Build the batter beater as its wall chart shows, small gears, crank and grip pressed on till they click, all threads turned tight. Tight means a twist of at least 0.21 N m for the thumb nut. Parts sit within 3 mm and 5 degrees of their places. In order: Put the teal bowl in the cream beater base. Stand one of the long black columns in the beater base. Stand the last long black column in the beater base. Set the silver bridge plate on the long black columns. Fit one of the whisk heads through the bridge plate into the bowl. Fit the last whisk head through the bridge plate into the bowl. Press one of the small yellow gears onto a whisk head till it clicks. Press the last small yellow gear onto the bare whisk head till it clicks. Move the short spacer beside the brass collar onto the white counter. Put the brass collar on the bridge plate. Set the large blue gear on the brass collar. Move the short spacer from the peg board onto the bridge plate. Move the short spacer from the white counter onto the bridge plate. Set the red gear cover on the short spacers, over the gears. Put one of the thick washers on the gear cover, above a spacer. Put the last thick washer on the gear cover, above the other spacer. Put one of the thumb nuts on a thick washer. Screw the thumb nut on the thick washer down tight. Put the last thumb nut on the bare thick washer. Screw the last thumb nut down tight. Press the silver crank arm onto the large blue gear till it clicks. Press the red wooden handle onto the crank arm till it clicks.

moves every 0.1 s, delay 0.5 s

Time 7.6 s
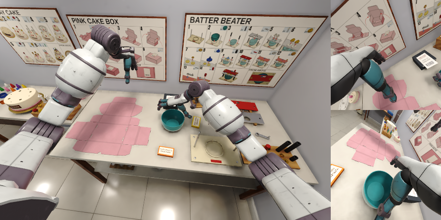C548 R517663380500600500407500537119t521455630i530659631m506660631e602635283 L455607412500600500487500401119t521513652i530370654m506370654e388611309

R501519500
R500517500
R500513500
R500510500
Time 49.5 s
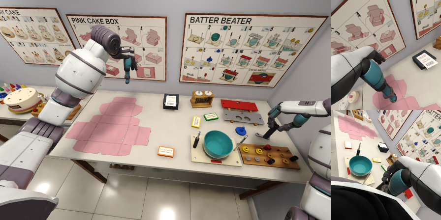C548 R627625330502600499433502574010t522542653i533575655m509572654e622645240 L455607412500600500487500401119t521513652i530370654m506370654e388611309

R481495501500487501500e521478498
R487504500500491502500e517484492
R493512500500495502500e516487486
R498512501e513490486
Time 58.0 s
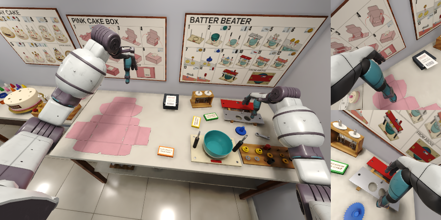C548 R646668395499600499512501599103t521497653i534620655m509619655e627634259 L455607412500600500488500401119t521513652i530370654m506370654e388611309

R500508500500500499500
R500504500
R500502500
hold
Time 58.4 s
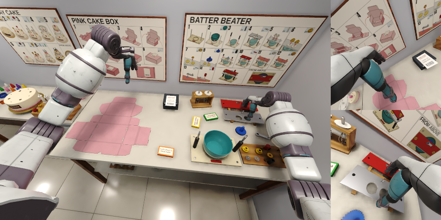C548 R647677397499600500517500599103t521497653i534620655m509619655e624635261 L455607412500600500487500401119t521513652i530370654m506370654e388611309

hold
hold
hold
hold
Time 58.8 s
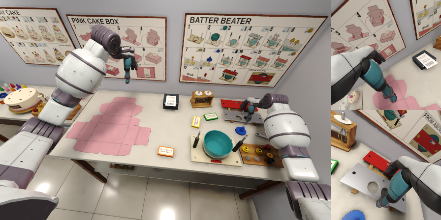C548 R647680397500600500517500599103t521497653i534620655m509619655e623636261 L455607412500600500487500401119t521513652i530370654m506370654e388611309

R499507500
R498515500499499500500
R498519500
R499516501
R499513500
R499510500
hold
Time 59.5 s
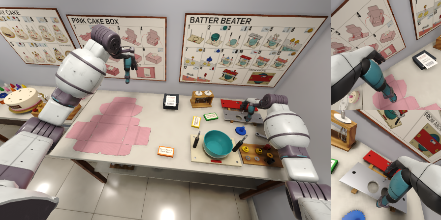C548 R647683397500600499516501599103t521497653i534620655m509619655e623636261 L455607412500600500487500401119t521513652i530370654m506370654e388611309

hold
hold
Rt500503500i500497500m500497500
Rt500504500i500496500m500495500
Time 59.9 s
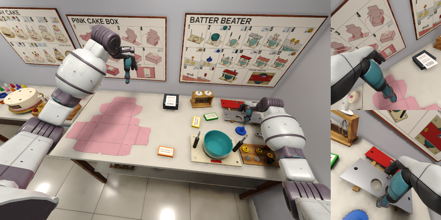C548 R647688397500600499516501599103t521497653i534620655m509619655e621637261 L455607412500600500487500401119t521513652i530370654m506370654e388611309

Rt500504500i500496500
Rt500504500i500496500m500495500
Rt500501500i500496500m500495500
Rt500499500i500496500m501500500
Rt500505500i500499500m500498500
Rt500518501i499494501m500493500
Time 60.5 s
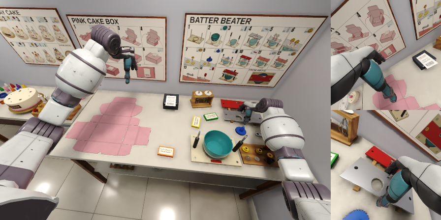C548 R646689397500600499516501599096t522500653i534616655m509616655e621637261 L455607412500600500487500401119t521513652i530370654m506370654e388611309

Rt501529500i499488501m500487499
Rt501531499i499486500m500485498
Ri499485500m500484498
hold
Rt501530499
hold
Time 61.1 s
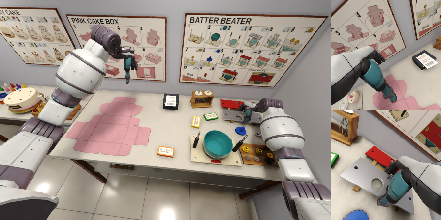C548 R646689397500600499516501599090t521503653i534613655m509613655e621637261 L455607412500600500487500401119t521513652i530370654m506370654e388611309

hold
R500491499
R498482498
R491473492
R483467485
R474467475e502510478
R469466471500499500500
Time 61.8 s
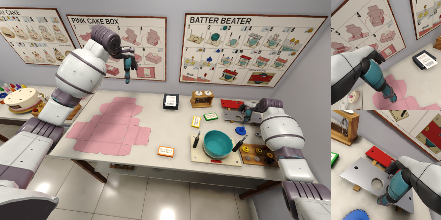C548 R646688397500600499516501599089t521503654i534612655m509613654e621637261 L455607412500600500487500401119t521513652i530370654m506370654e388611309

R465469469
R466467469500499500500
R466468469
R466468468499499501500
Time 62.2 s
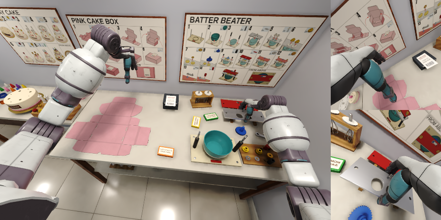C548 R640676391501600499516501599089t521503654i534612655m509613654e623639254 L455607412500600500487500401119t521513652i530370654m506370654e388611309

R465468468
R465467469499498501500
R465468469
R466468469499499500500
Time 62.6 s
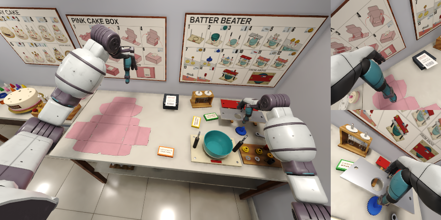C548 R625663378501600500515499599089t521503654i534612655m509613654e624643244 L454607412500600500487500401119t521513652i530370654m506370654e388611309

R465468468
R465467468499499501500
R465467469
R466468469499499501500
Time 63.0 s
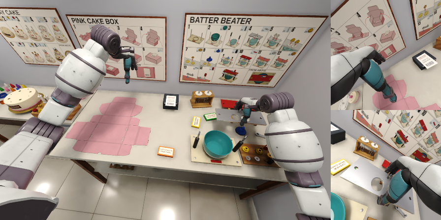C548 R611650365501600501513499599089t521503654i534612655m509613654e624645237 L455607412500600500487500401119t521513652i530370654m506370654e388611309

R465470468499499500500
R465474468499499500500
R468490471
R473507477499499501500t502531499m499485499
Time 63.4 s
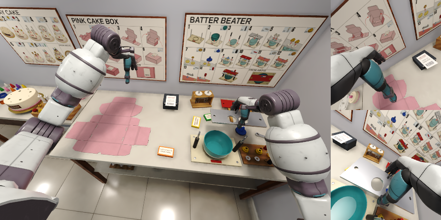C548 R596637352500600501512499599089t521503654i534612655m509613654e623646235 L455607412500600500487500401119t521513652i530370654m506370654e388611309

R482522485
R493526493
R498524498
R500518499
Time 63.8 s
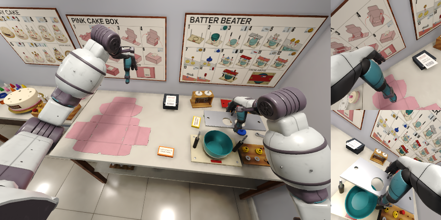C548 R582628339501600501511499599089t521503654i534612655m509613654e622647236 L455607412500600500487500401119t521513652i530370654m506370654e388611309

R500511500
R500506500
R499502500
hold
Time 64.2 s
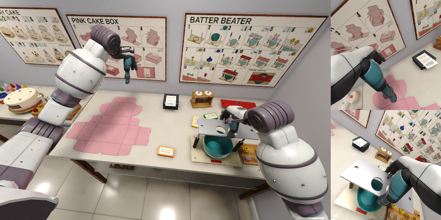C548 R577639335500600500511500599089t522503654i533613655m509612655e619650227 L454607412500600500487500401119t521513652i530370654m506370654e388611309

hold
hold
hold
hold
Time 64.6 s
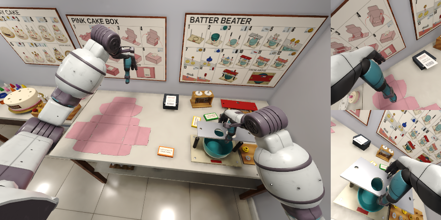C548 R577643335500600500511500599089t522503654i533613655m509612655e618651224 L455607412500600500487500401119t521513652i530370654m506370654e388611309

hold
R500501500500499499500
R500505500499498499500
R500506500
R500505500
R499504499
R499503499
hold
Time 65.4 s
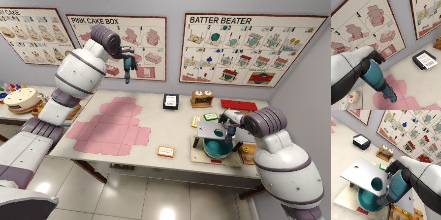C548 R577644335501600500510500600089t522503654i533613655m509612655e619651224 L455607412500600500487500401119t521513652i530370654m506370654e388611309

R500499500
hold
hold
R500507500
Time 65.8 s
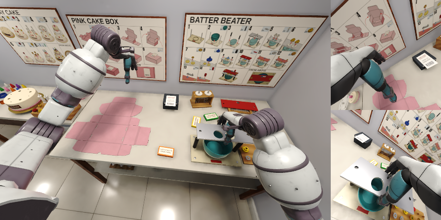C548 R577647335501600499509501600089t522503654i533613655m509612655e618651222 L455607412500600500487500401119t521513652i530370654m506370654e388611309

R500517500
R500525499t501530498i500486500
R500525499
R500521500
R500516500
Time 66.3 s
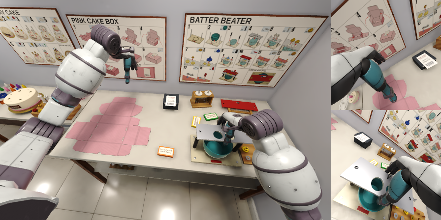C548 R577647335501600499509501600089t522503654i533613655m509612655e618652221 L455607412500600500487500401119t521513652i530370654m506370654e388611309

R500510500
R500509499t500522500i500489501m500488499
Rt500508501i500496501m500496500
Rt500499500i500501500m500501500
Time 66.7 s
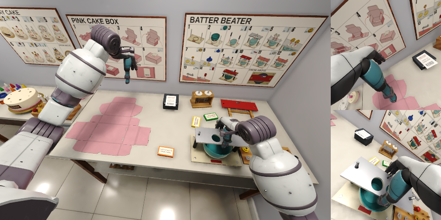C548 R577658335500600499509501600089t522504654i534613655m509613655e616653215 L455607412500600500487500401119t521513652i530370654m506370654e388611309

hold
Ri500501500m500501500
Rt500499500
R500500500t500497500i500503500m500503500
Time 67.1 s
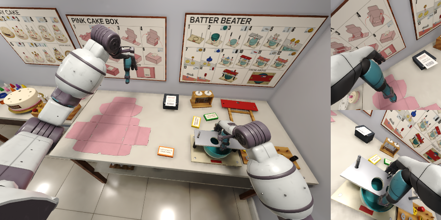C548 R577663335501600499509501600089t522503653i534613655m509613655e616653212 L455607412500600500487500401119t521513652i530370654m506370654e388611309

Rt500493500i500506500m500507500
Ri500506500
hold
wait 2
R500492500
